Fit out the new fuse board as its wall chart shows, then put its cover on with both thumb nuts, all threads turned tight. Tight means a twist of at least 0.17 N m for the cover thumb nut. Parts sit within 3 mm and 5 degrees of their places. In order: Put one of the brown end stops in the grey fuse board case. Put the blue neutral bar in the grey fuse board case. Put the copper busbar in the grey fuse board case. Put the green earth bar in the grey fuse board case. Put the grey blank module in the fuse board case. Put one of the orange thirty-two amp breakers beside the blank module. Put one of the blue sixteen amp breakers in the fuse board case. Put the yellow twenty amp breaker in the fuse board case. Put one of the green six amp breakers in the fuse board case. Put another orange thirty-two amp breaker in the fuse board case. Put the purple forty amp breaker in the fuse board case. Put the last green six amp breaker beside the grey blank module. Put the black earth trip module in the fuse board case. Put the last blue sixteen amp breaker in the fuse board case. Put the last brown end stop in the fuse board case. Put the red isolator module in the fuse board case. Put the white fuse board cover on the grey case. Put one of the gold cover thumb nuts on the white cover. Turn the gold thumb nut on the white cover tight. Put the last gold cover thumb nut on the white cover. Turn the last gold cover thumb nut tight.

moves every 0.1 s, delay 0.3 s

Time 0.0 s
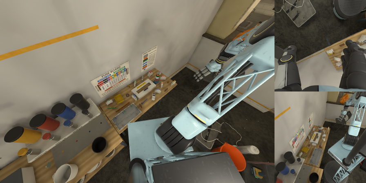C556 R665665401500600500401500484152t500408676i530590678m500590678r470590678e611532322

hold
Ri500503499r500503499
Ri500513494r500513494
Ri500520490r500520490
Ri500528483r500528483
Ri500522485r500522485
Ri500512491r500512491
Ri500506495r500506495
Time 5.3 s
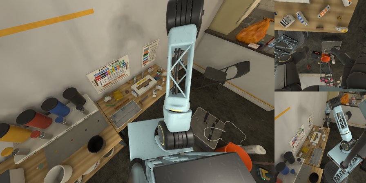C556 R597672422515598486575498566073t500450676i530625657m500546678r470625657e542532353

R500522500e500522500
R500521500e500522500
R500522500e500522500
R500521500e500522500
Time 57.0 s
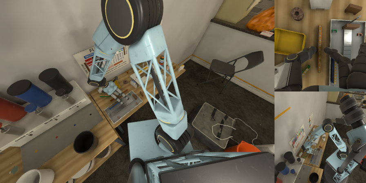C556 R456676361534591522563495423023t500475676i530624658m500521678r470621661e498521318

R500504500t500500501m500499500
Rt500504499i500497502m500493498r500503497
Rt500501500i500498502m500502500r500505496
Rt500501500i500502498r500503497
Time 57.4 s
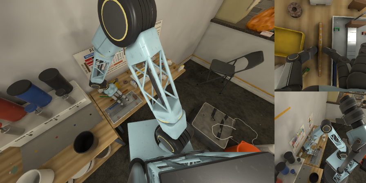C556 R456680361534591523563495423017t500477675i530625657m500517678r470620661e495524320

hold
Rm500502501r500505496
Rr500503497
Rt500502500i500502498m500498500r500506495
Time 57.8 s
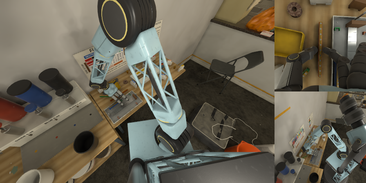C556 R456681361534591523563495423016t500479675i530622660m500518677r470620661e495524321

R501500499t500504500m500495500
Rt500504500m500495500
Rt500504500i500503497m500495500
Rt500504500m500495500
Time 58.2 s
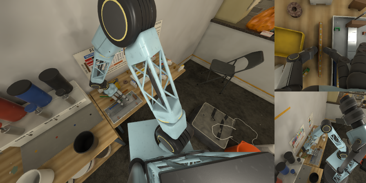C556 R456681361534591523563495423016t500479676i530622659m500518678r470621661e495524321

Rt500504500m500495500
Rt500504500m500499500
Rt500502499i500503497m500495498r500500499
R500500500t500506497i500499500m500488494r500497503
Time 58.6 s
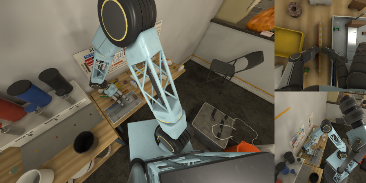C556 R456681361534591523563495423006t500484676i530621660m500513678r470624658e495524320

Rt500510495i500496504m500482491r500493506
Ri500494505m500483492r500492506
Ri500503498r500503498
Ri500503498r500503498
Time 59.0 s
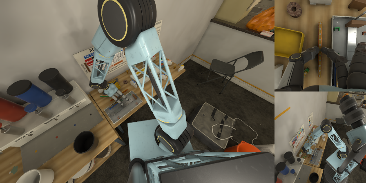C556 R456681361534591523563495423003t500485676i530618663m500511678r470621661e495524320

Rr500506495
Ri500503498r500505495
hold
Ri500503498r500505496
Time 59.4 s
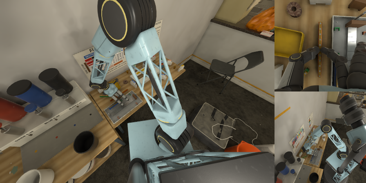C556 R456681361534591523563495423002t500485675i530618663m500511677r470620661e495524320

hold
hold
hold
hold
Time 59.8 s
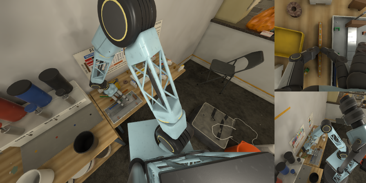C556 R456681361534591523563495423002t500485675i530620661m500511677r470625656e495524320

R500491499
R502482497
R509471486
R517467472
R526473456
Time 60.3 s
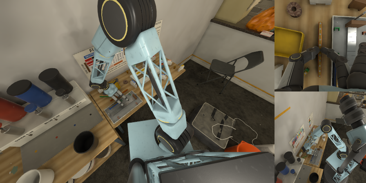C557 R456680361534591522563495423002t500485675i530621660m500511677r470626656e496523320

R531484447
R534496443
R534503444
R530512450500500500500e505492477
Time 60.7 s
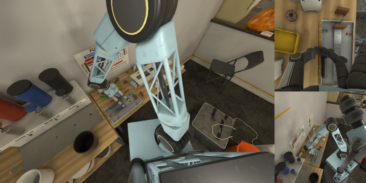C556 R462668351534591523564496423002t500485675i530621660m500511677r470626656e505514309

R524518460
R514520476499501500500
R506518491
R501512498
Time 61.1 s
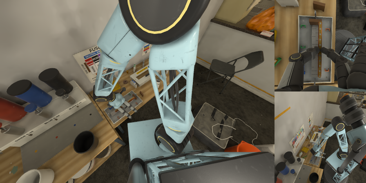C556 R476669329533591524564497423002t500485675i530621660m500511677r470626656e512508297

R500506499
hold
hold
hold
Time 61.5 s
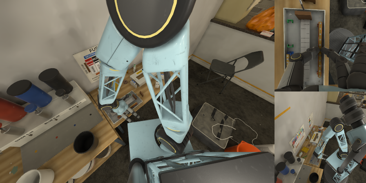C557 R480677322534591523563496423002t500485675i530621660m500511677r470626656e507510297

R500500500
R500501500500500501500
hold
R500502499
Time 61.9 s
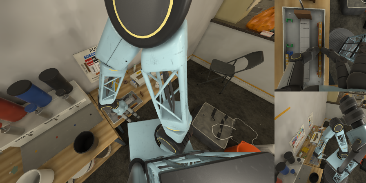C556 R480677322534591523563496423002t500485675i530621660m500511677r470626656e507510298

R500503500
R500504500
R500504500
R501504500
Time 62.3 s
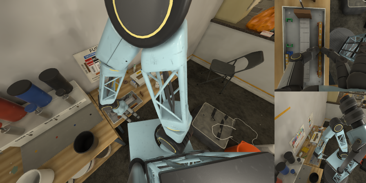C556 R479678322533592523563497423002t500485675i530621660m500511677r470626656e506510298

R500503500
hold
hold
Rt500494500i500505496m500503500
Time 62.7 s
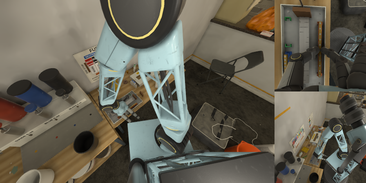C556 R480680322533592523563497423002t500485675i530621660m500511677r470626656e505511299

Rt500496499
Rt500496499
Rt500495499m500503499
Rt500496501m500503500r500501499
Rm500504500
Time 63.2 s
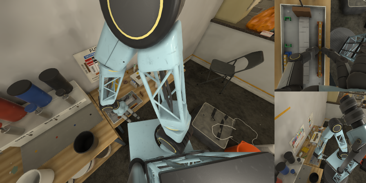C556 R479680322533592523563497423007t500483675i530625657m500513677r470626656e504511300

Rm500506501
hold
Rm500507502r500499500
Rm500507502
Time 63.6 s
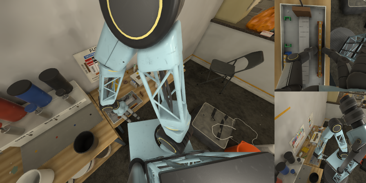C556 R479680322533592523563497423015t500478675i530626656m500516677r470627655e504512300

Rm500507502
Rm500507502r500499501
Ri500499501m500501501
R501496499i500498501
R501491499500499501500t500504499i500496503m500495499r500498502
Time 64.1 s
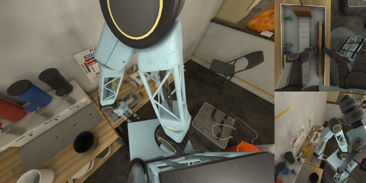C556 R479680322533592523563497423017t500478675i530626656m500518677r470626655e505511300

R502489501496499506500t500508498i500493506m500488496r500495505
R502491502491500511500t500511497i500492506m500484494r500493506e533487489
R502494503488500513500t500499501i500503498m500505502r500501499e533489492
R501497502489499512500e528492497
R501499502490499511500
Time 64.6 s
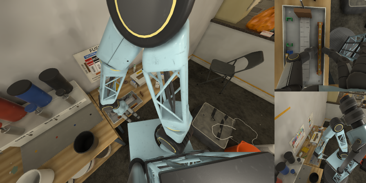C556 R480677322530593521564497423010t500480675i530622659m500514676r470623658e510509298

R502499502491500511500
R502499501492500510500
R501500501494500507500
R500500501496499504500
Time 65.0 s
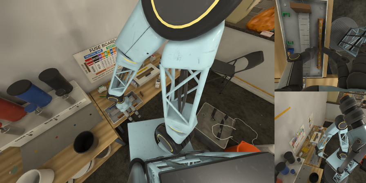C556 R480676322514599507565496424013t500481675i530625657m500517678r470624658e521506296

hold
hold
hold
Rt500501500m500499500
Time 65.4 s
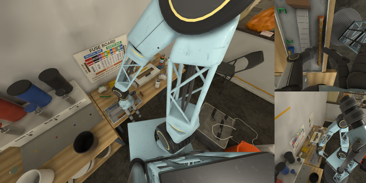C556 R480675323503600498566496425015t500480675i530625657m500518678r470624657e527505298

R501501500t500504500m500496500
hold
Rt500504500m500496500
R500500500t500504500m500495500
Rt500504500
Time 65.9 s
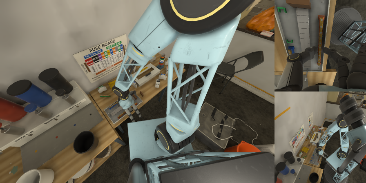C556 R480676323503600497566496425013t500481675i530625657m500517678r470624657e527505298

Rt500504500m500495500
Rt500504500m500495500
Rt500504500
Rt500502499m500495498
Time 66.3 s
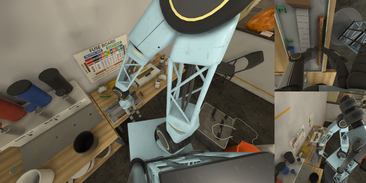C556 R480676323503600497566496425003t500486675i530625657m500512678r470624657e527505298

Rt500514493i500497503m500477488r500496503
Rt500511496i500491508m500483492r500493506
R500501500t500504499i500491508m500493498r500492506
R500505500t500501500i500491507m500497499r500492506
R500510500t500501499r500492506
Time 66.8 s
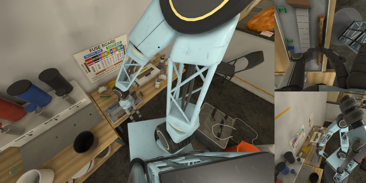C556 R480676323503600497566496425000t500489675i530624657m500507678r470623658e527505298

R500515500i500499501r500495504
R500518500t500504498i500505496m500493498r500496503
R500517500i500508494r500501500
R500516500i500507494r500504498
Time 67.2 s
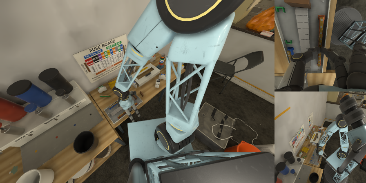C556 R480678323503600497566496425000t500488676i530611668m500508677r470614665e525506300

Ri500507494m500493500r500505497
R500514500t500505500r500503497
R500507500r500504497
R500500500i500506495r500502498
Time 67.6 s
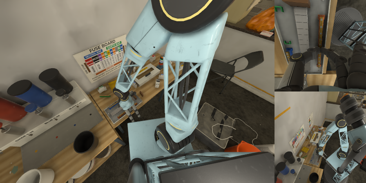C556 R480679323503600498566496425000t500488674i530615665m500508675r470613666e524507302

R500498500
R500498500t500505498m500492498r500500499
Rr500501500
hold
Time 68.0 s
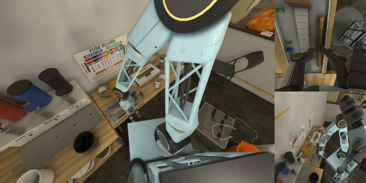C556 R480678323503600498566496425000t500489676i530615665m500508677r470618663e525506301

hold
R500500500499501499500t500504498i500505496m500494497
Rt500499499m500501499r500502498
R499501501498500498500t500493500i500505496m500508500r500505495
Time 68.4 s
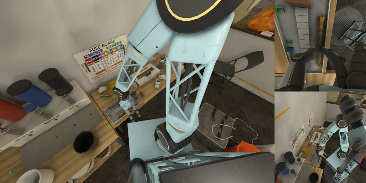C556 R480677323503600497566496425000t500489676i530617663m500508678r470619662e526506300

R499502501498500498500t500492500i500505496m500510501r500506494
R499504501498500499500
R500506501r500503498
R501506500
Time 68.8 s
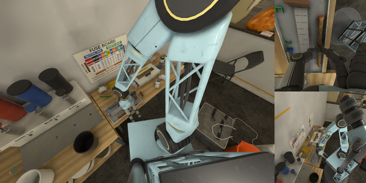C556 R480677323505600496566494425000t500487675i530621660m500510677r470620661e525506302

R500505500
hold
R500501500
hold
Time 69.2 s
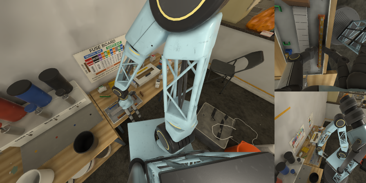C556 R480680323506600494566492425014t500480676i530625657m500517678r470626656e524508305

hold
Rt500502500m500499500
Rt500505500m500496500
Rm500496500
Rt500505500m500496500
Rt500501500m500499500
Rt500505498i500497502m500492497r500498501
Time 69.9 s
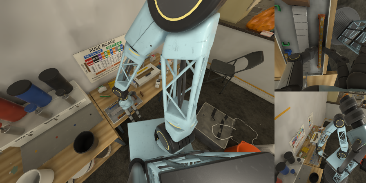C556 R480680323506600494566492425011t500482676i530625657m500516678r470625657e523508305

Rt500510495i500494505m500483492r500495505
Rt500514493i500493506m500477489r500493506
Ri500492506r500492506
Rt500513494i500492506r500492506
Ri500492506r500492506
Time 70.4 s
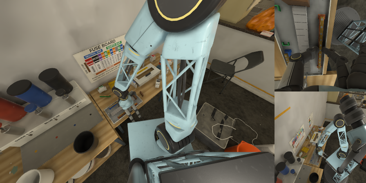C556 R480680323506600494566492425004t500485675i530622659m500513678r470622659e523508306

Ri500492505r500492505
Ri500492505r500492505
R500499500i500492505r500492505
R500498500i500492505r500492505
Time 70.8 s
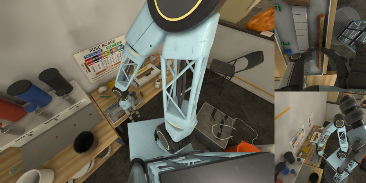C556 R480680323506600494566492425002t500486675i530613666m500512677r470613666e523508306

Ri500492504r500492504
R500497500
hold
Ri500497501r500496501
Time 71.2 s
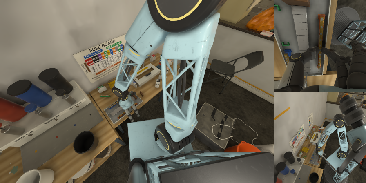C556 R480680323506600494566492425002t500486675i530603673m500512677r470603672e523508305

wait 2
R500498500500499500500t500507497m500489495r500501500
Rt500501500i500501500m500499500r500502499
Rt500499500m500501500
R500498500500501500500
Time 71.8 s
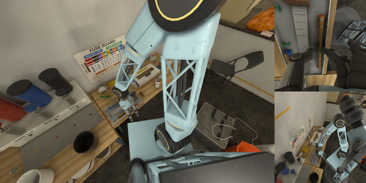C556 R480680323506600494566492425002t500486675i530595676m500512677r470594676e523508305

Rt500499499m500500499r500501500
R500498500t500499499m500500499
R499493501t500495500i500502499m500505500r500502499
R496486503500502500500t500491501i500515492m500510500r500514493
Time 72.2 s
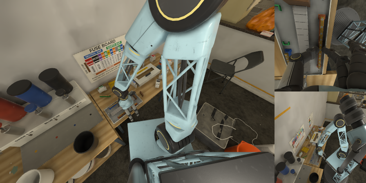C556 R480680323506600494566492425006t500485675i530596676m500514678r470596675e524508305

R483481512499507501500t500490501i500517490m500511500r500520488
R467481521498512503500i500516490m500507501r500519488
R454486530497516505500i500513490m500503500r500514490
R448492534497519506500i500512491r500509493
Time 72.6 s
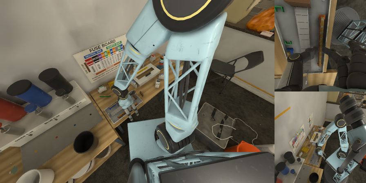C556 R479677324506600494565492424014t500481675i530600674m500518678r470601673e525507303

R445497536498520506500t500499500r500506495
R444500536499520506500t500499500i500505496e478515527
R445501535499520507500e477515525
R446502535499520507500e478515522
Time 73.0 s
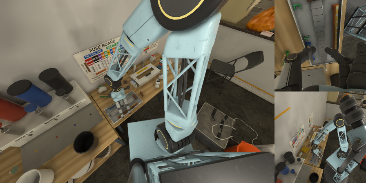C556 R462670334498600490548492412028t500474676i530620661m500525678r470622660e524509308

R450503533500519507500e479516520
R456505528501516506500
R470506519501511505500
R483507510501506503500
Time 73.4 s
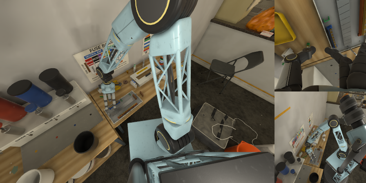C556 R439671349487599490521493403029t500473676i530625657m500525678r470624657e514515319

R493505505501503502500
R497502502
hold
hold
